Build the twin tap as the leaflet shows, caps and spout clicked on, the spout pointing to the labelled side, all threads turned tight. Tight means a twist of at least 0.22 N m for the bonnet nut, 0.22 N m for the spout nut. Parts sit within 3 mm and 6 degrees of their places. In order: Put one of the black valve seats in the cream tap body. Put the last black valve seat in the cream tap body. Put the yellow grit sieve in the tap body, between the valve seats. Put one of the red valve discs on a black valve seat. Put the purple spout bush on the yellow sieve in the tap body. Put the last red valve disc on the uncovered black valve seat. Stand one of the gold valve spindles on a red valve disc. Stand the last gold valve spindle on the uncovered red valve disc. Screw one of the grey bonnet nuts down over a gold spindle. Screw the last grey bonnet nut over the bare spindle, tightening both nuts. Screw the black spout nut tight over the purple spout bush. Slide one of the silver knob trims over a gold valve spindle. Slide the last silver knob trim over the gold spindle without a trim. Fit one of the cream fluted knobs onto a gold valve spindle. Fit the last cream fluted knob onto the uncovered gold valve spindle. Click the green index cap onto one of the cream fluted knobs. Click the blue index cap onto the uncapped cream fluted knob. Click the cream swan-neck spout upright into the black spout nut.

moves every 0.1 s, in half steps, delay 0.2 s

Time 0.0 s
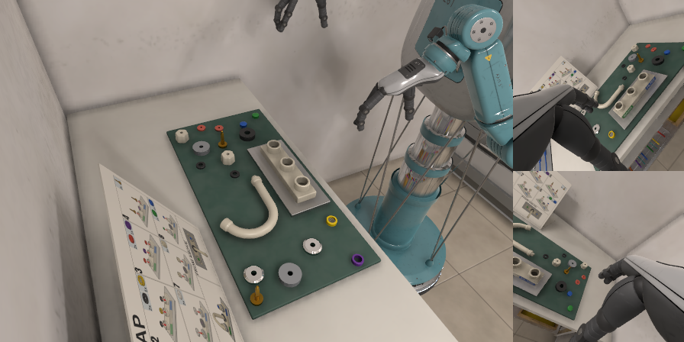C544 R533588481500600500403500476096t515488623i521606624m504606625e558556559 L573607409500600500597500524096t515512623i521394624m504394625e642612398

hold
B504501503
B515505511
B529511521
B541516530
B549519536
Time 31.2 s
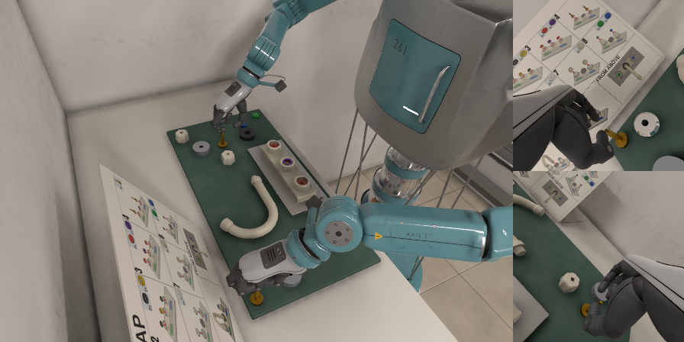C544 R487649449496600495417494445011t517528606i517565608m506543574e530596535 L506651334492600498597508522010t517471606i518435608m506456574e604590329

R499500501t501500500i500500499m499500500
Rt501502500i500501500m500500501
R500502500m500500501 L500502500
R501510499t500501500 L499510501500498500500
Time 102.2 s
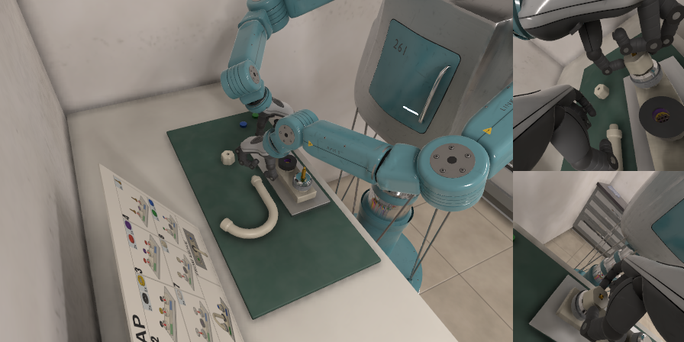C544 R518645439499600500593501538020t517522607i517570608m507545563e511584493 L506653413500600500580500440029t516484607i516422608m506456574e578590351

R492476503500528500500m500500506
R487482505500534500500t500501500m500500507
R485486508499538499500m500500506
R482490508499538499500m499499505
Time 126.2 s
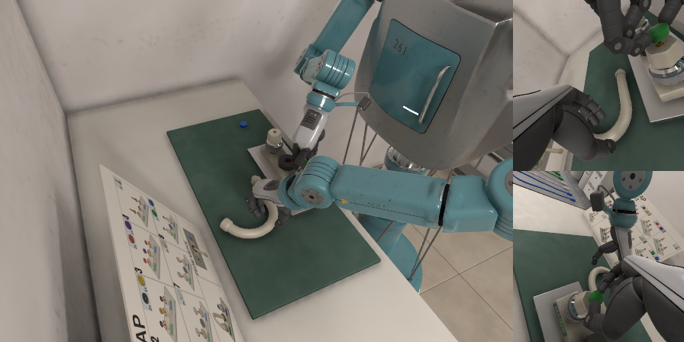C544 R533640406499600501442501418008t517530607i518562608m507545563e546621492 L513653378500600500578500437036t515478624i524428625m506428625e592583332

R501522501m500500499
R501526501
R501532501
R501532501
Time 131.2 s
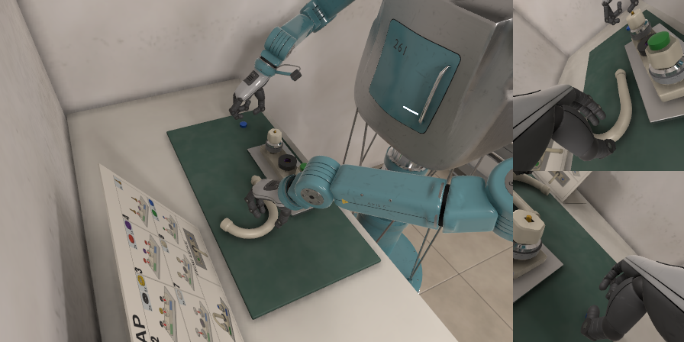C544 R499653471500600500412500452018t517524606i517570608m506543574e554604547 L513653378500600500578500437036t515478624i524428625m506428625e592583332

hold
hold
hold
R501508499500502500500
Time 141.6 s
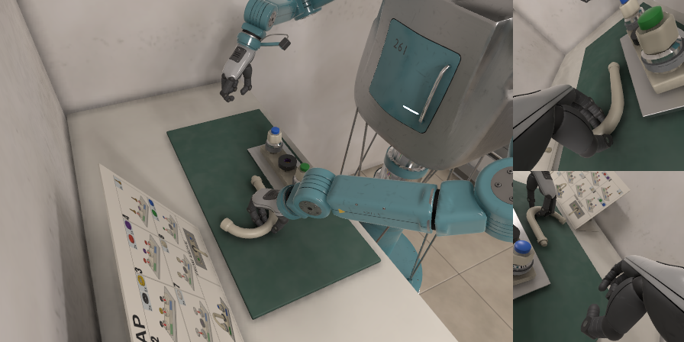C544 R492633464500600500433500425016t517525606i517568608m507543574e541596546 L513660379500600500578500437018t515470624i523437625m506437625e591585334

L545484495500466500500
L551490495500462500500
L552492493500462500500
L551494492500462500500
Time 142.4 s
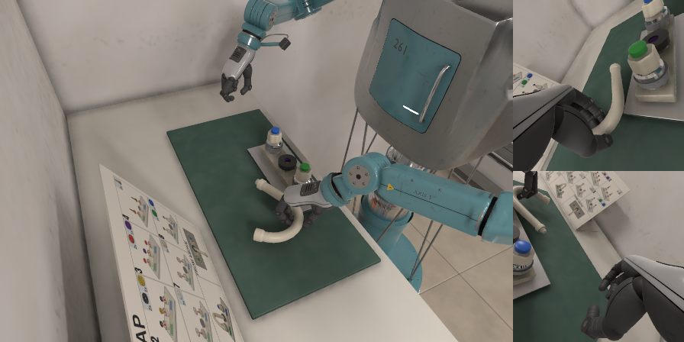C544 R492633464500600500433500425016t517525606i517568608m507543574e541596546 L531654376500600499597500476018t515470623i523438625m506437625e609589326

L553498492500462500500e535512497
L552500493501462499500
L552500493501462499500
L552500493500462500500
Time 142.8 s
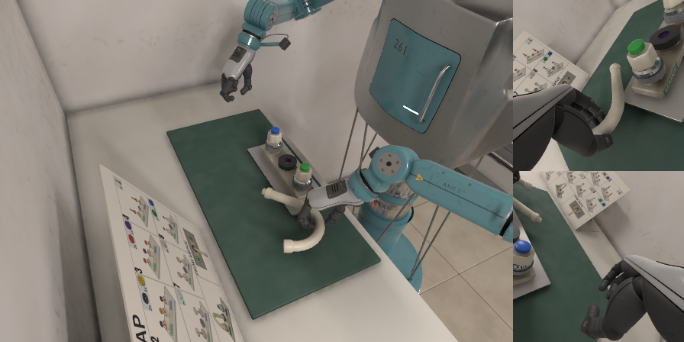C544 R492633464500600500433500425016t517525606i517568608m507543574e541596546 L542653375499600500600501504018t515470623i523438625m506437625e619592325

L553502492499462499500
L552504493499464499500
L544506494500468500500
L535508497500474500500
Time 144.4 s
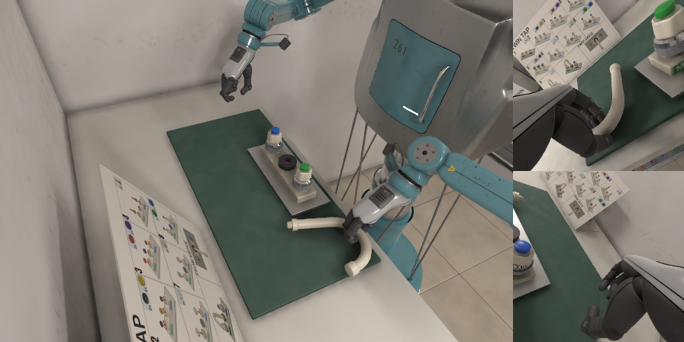C544 R492633464500600500433500425016t517525606i517568608m507543574e541596546 L562658372497600502585502553018t515470623i523438625m506437625e632599328

L500514500t500501500i500499500m500499500
L501508501t500501500
Lt500501500i500498500m500498500
Lt500502500i500498500m500497500
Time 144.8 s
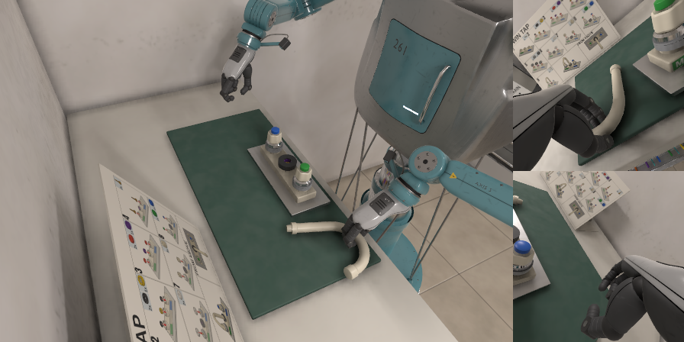C544 R492633464500600500433500425016t517525606i517568608m507543574e541596546 L562661372493600504585503553020t515472624i523436625m506437625e634599328

Lt500506500i500494500m500493500
Lt500511500i500489500m500488500
L500500500t500513501i500492500m500488500
L501484501t500513501m500490500
L500466500500502500500t500504501
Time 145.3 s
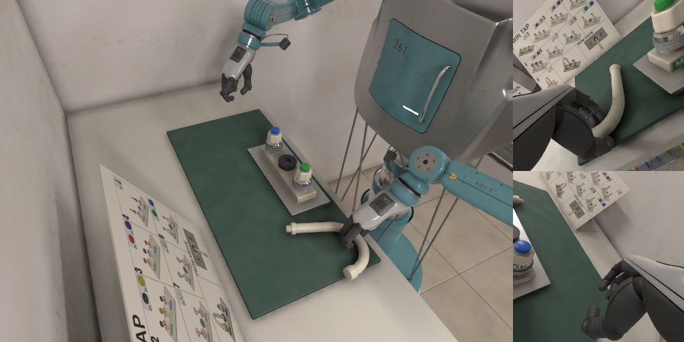C544 R492633464500600500433500425016t517525606i517568608m507543574e541596546 L562661372493600504585503553029t515474623i523430626m506430625e634599328

L497464500499512499500t500498500m500501500
L496472502499524499500t500494500i500502500
L494484503499532499500m500504500
L492490503496536499500m500504500
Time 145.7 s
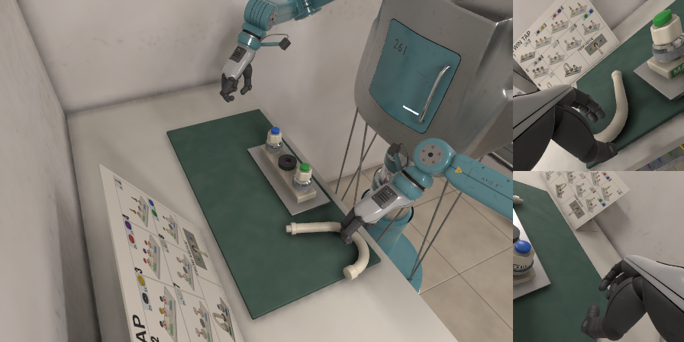C544 R492633464500600500433500425016t517525606i517568608m507543574e541596546 L562656372494600504586503550046t515484624i523425626m506421625e634597327

L490494505496536499500i500501500m500501500
L490496505497536497500t501490498i500505499m500504499
L490496505497536497500t500499500i500501500m500500501
L490496505497538500500t501491498i500505499m500505499e492472485
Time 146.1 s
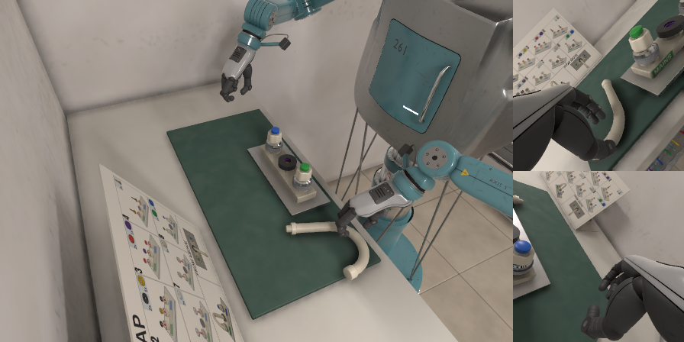C544 R492633464500600500433500425016t517525606i517568608m507543574e541596546 L561653373496600503597503524038t515479624i523428625m506425625e634592324

L490496505497538500500t500504501i501498501m500501501
L490496505497536500500
L490496505497536500500i500497500
L489496503497536500500
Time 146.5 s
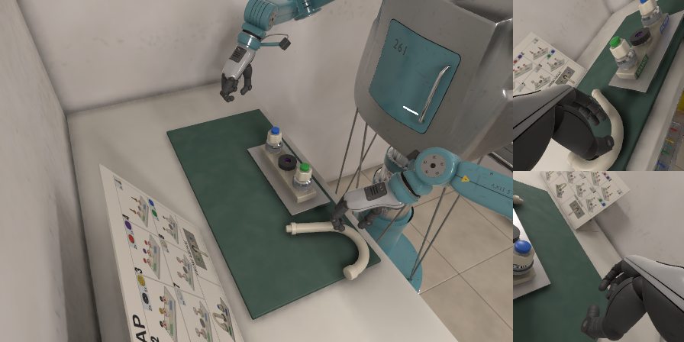C544 R492633464500600500433500425016t517525606i517568608m507543574e541596546 L558652374498600501600502496030t516474624i524430625m506429625e633587321

L490498505497536500500
L489498506494536500500
L489498506494538500500
L490498505497538500500
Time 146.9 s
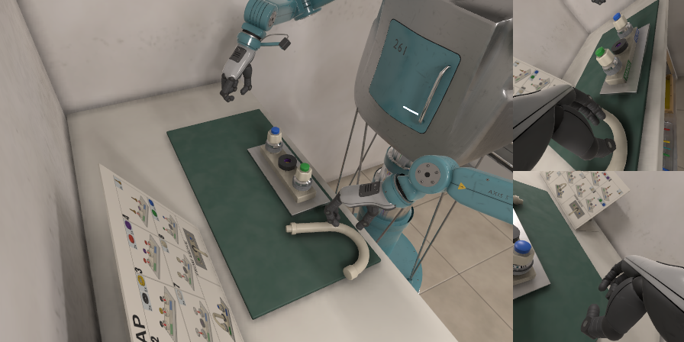C544 R492633464500600500433500425016t517525606i517568608m507543574e541596546 L556652375497600499595502469035t515478624i524428625m506428625e630583319

L490498505499536501500
L492498506497536503500
L492498506496538502500
L489498506496538502500e463470496
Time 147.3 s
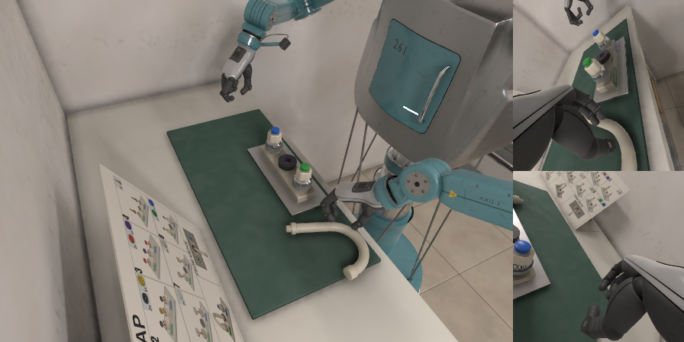C544 R492633464500600500433500425016t517525606i517568608m507543574e541596546 L554651376496600497583502445035t515478624i523428625m506428625e626579317

L487500505497536503500
L490500505497536503500
L492500503496538502500
L490500505496538502500
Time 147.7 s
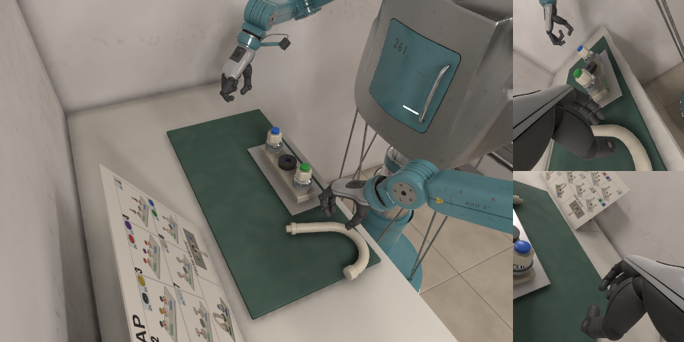C544 R492633464500600500433500425016t517525606i517568608m507543574e541596546 L552651377493600496565502424035t515478624i523428625m506428625e619573317

L490502505497536503500
L490502505499536504500
L490502505497538503500
L490504505497538503500
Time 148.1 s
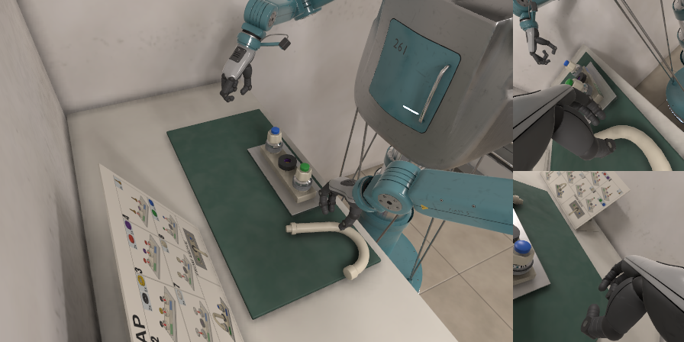C544 R492633464500600500433500425016t517525606i517568608m507543574e541596546 L550652378490599496542501409035t515478624i523428625m506428625e611569317

L493506505500538503500
L496508502500534503500
L499506501499522501500
L499502501499508501500e490498502
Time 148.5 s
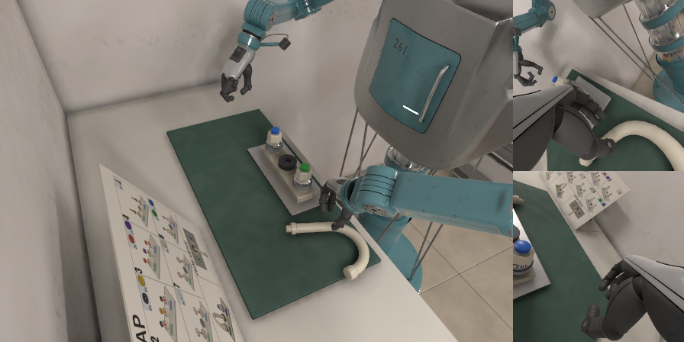C544 R492633464500600500433500425016t517525606i517568608m507543574e541596546 L548652379487599498519501402035t515478624i523428625m506428625e607571319

Le496494499
hold
hold
Le513520501
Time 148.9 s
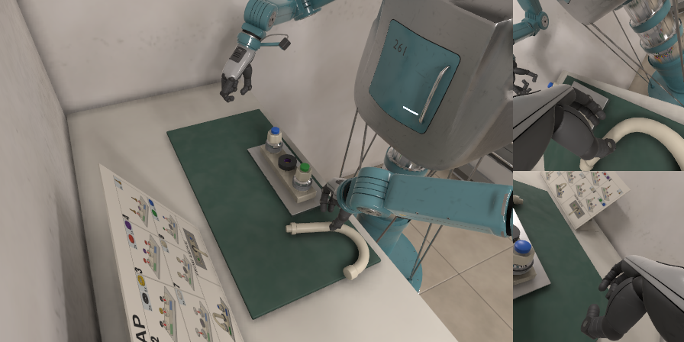C544 R492633464500600500433500426016t517525606i517568608m507543574e541596546 L547653379486599499509500400035t515478624i523428625m506428625e605571320

Le526542505
Le530550506
Le527550509
Le527550512
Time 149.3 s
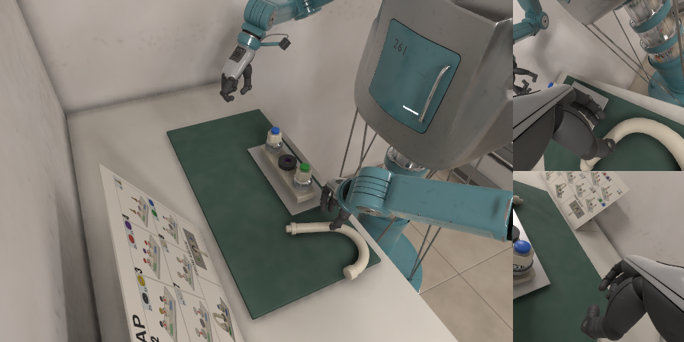C544 R492633464500600500433500425016t517525606i517568608m507543574e541596546 L547653380486599499509500400035t515478624i523428625m506428625e607575320

Le526550516
Le525550520
Le522552523
Le522552526
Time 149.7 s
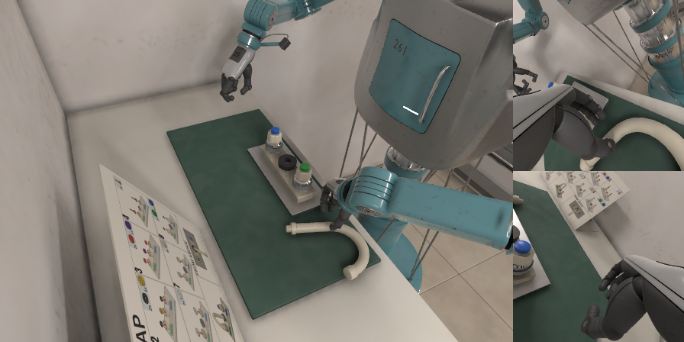C544 R492633464500600500433500425016t517525606i517568608m507543574e541596546 L548653379486599499509500400035t515478624i523428625m506428625e613586323

Le518552530
Le517552535
Le516554539
Le513554545
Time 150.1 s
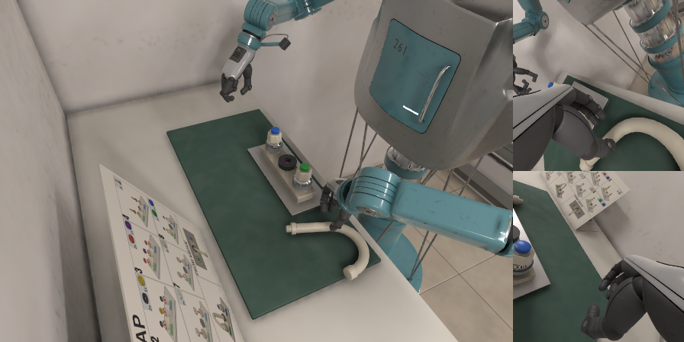C544 R492633464500600500433500425016t517525606i517568608m507543574e541596546 L548653379486599499509500400035t515478624i523428625m506428625e618597328

Le511552550
Le508550556
Le504550561
Le501544561
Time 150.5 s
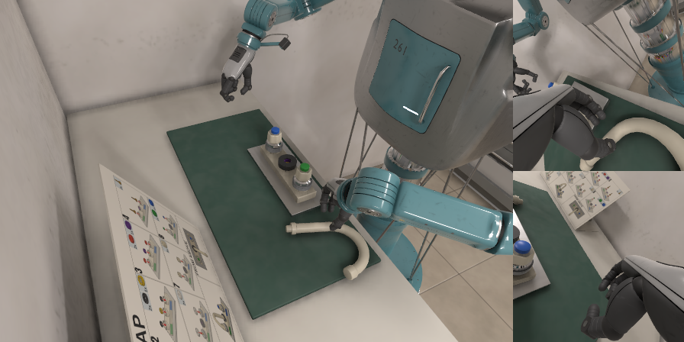C544 R492633464500600500433500425016t517525606i517568608m507543574e541596546 L548653379486599499509501400035t515478624i523428625m506428625e621608338

hold
hold
hold
L499512499
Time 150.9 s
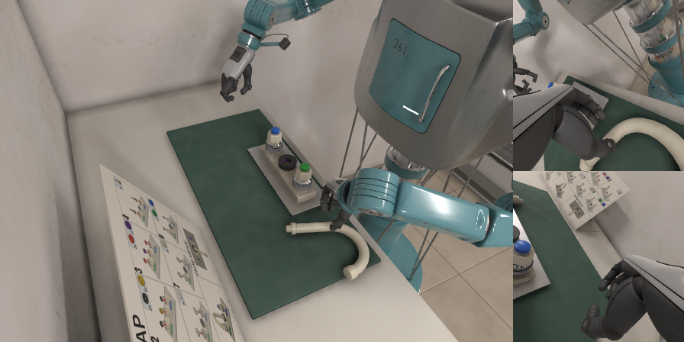C544 R492633464500600500433500425016t517525606i517568608m507543574e541596546 L548653379486599499509501400035t515478624i523428625m506428625e622617349

L499522499
L499526501e502508513
L499524501
L500522500
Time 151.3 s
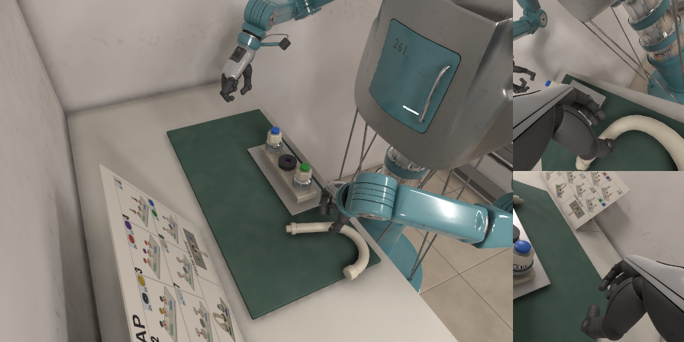C544 R492633464500600500433500425016t517525606i517568608m507543574e541596546 L547656379486599499509500400035t515478624i523428625m506428625e622617349

L499518499t500496500i500502500m500503500
L499512499t500494500i500504500m500505500
L500506500m500505500
Lt500495500i500504501m500505500
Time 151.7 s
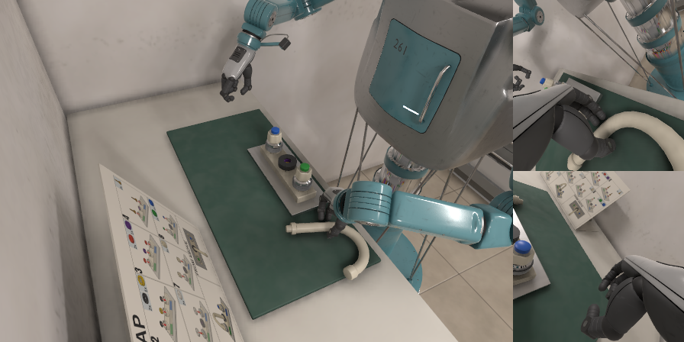C544 R492633464500600500433500425016t517525606i517568608m507543574e541596546 L547660379486599499509500400033t516477624i523429625m506429626e622618351

Lt500496500i500504500m500505500
Lt500501500i500504500m500506500
Li500506500m500506500
Lm500500499
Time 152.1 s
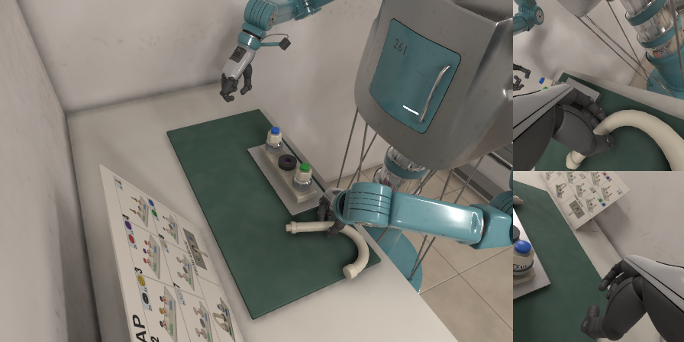C544 R492633464500600500433500425016t517525606i517568608m507543574e541596546 L547661379486599499509500400022t516471625i523434625m506435626e622618351

Li500505500
Li500507500
hold
Lt500494499i500503499m500502500
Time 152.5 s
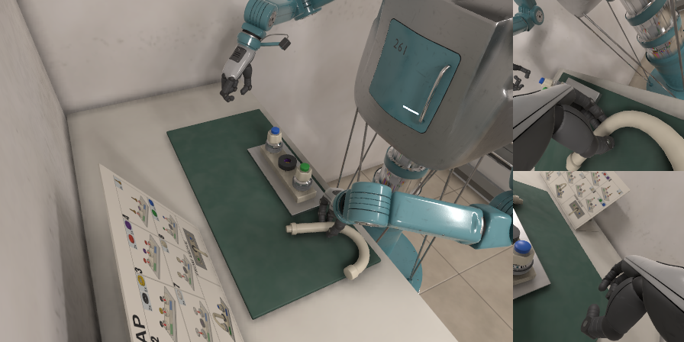C544 R492633464500600500433500425016t517525606i517568608m507543574e541596546 L547661379486599499509500400021t515474625i524439626m506437625e622618351

Lt501483496i499507497m500506498
L501490499t502474492i498510495m499511496
L500478500499498499500t503474491i497513495m499510496
L493470505501488493500t503474491i497515495m499511496
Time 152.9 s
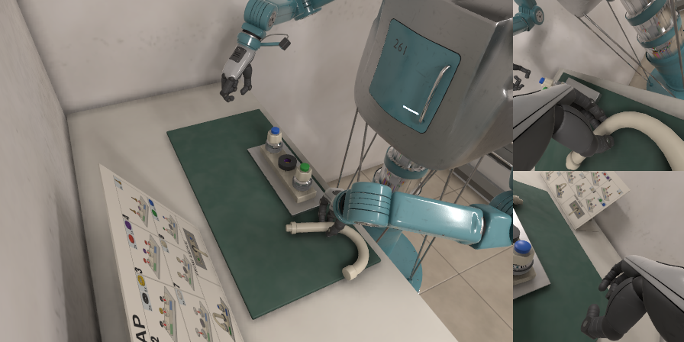C544 R492633464500600500433500425016t517525606i517568608m507543574e541596546 L547661379486599499509500400018t515472624i524440626m506438625e622618351

L486466509504480484500t503478492i498513495m500509496
L482466514503474479500t503476492i498515495m500510496
L479468516505472477500t503475491i498515494
L481472518507472477500t503474491
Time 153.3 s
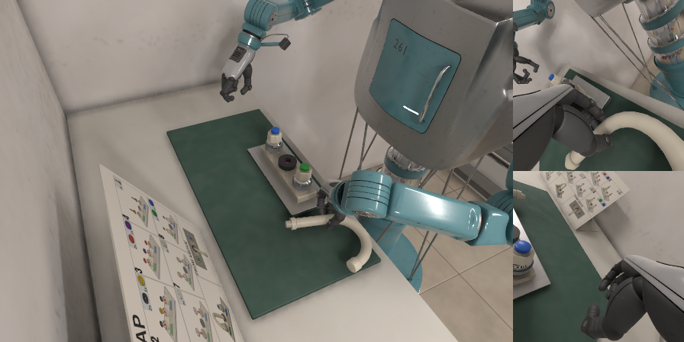C544 R492633464500600500433500425016t517525606i517568608m507543574e541596546 L546654380494600499519500402016t515470624i524440626m506439624e620618351

L481472518507472477500
L481472515509470478500
L481472515509470478500
L482472516512472478500
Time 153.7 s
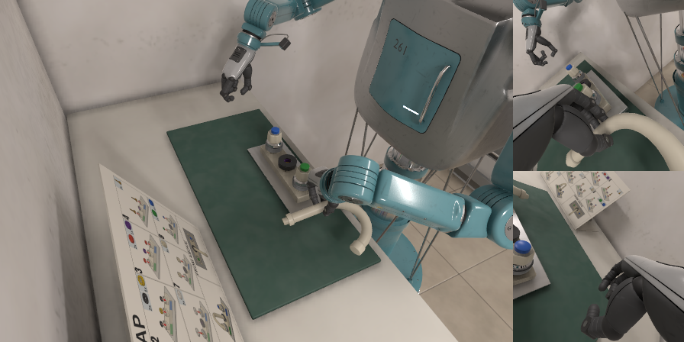C544 R492633464500600500433500425016t517525606i517568608m507543574e541596546 L542648384511599504540500408016t515471624i525441625m507439624e613617353

L482472516513472480500
L479474516515470481500
L481474515515470481500
L482474516515472481500
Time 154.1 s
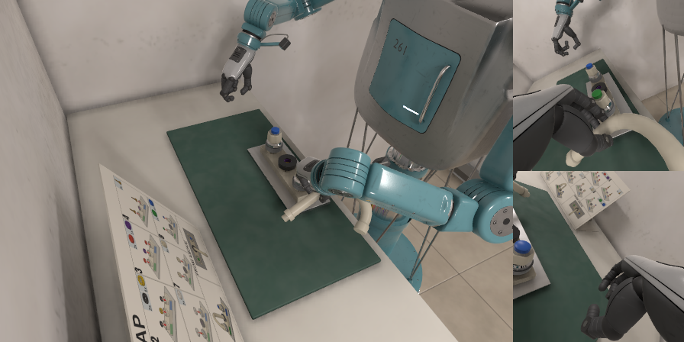C544 R492633464500600500433500425016t517525606i517568608m507543574e541596546 L539642388524596517559500419016t515471624i525441625m507439624e607617356

L484474518515472484500
L484476518516472485500t505474491e496500504
L485476516519470485500e499500499
L484476515519470485500
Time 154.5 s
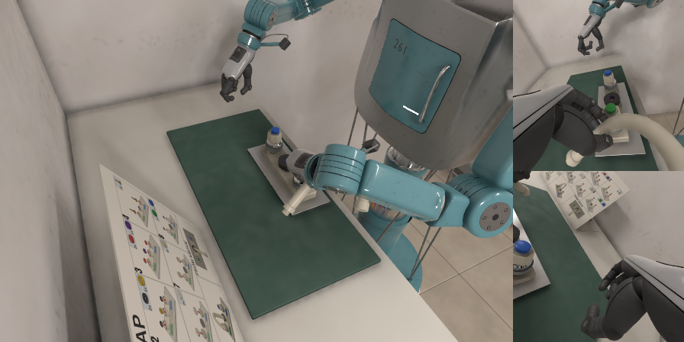C544 R492633464500600500433500425016t517525606i517568608m507543574e541596546 L535636392531589534575499433016t515471624i525441625m507439624e604617359

L485476516521470486500
L485476519521472489500e510504501
L485478519521472489500e513504495
L487478518521472489500
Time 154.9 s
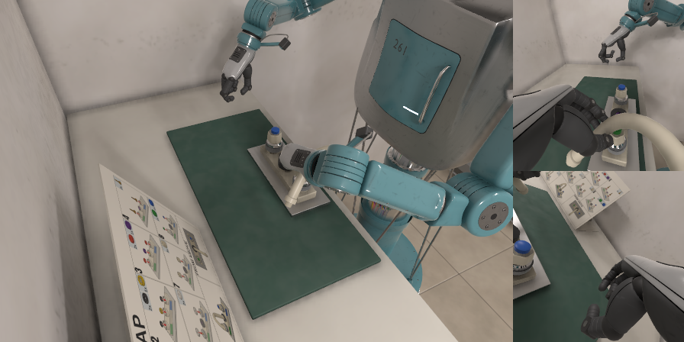C544 R492633464500600500433500425016t517525606i517568608m507543574e541596546 L532630397530579553587499451016t515471624i525441625m507439624e604618360

L488478519522470491500
L487480520522470493500e522510509
L488480522524472495500e526510505
L488480522524472495500e526512510
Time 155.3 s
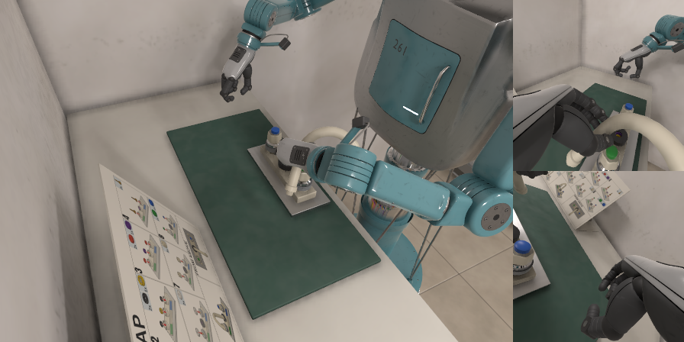C544 R492633464500600500433500425016t517525606i517568608m507543574e541596546 L529625402522567570596499471016t515471624i525441625m507439624e607619362

L488482525524470495500t505473490i496514494e530514509
L490482526524470498500e532516516
L493486526524470500500e536516520
L493488529524472500500e538514521
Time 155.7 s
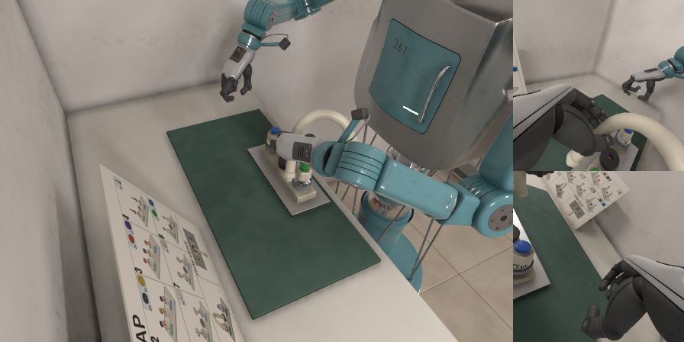C544 R492633464500600500433500425016t517525606i517568608m507543574e541596546 L525621407508553584600498492016t515471624i525441625m507439624e612622363

L494494533524472500500e539514522
L499502534524470503500e547516529
L504510534524470503500e554516533
L511520529524472506500e560512536
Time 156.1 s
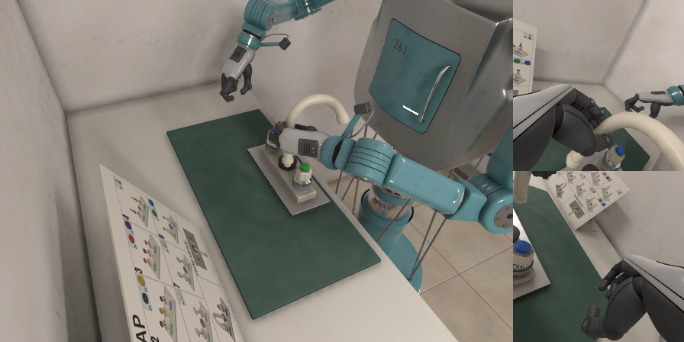C544 R492633464500600500433500425016t517525606i517568608m507543574e541596546 L523618414488537592599498513016t515471624i524441625m506439624e620625367

L514528523523472507500e562508533
L515528516519474506500e556504524
L515526511516478506500
L512520505513484504500
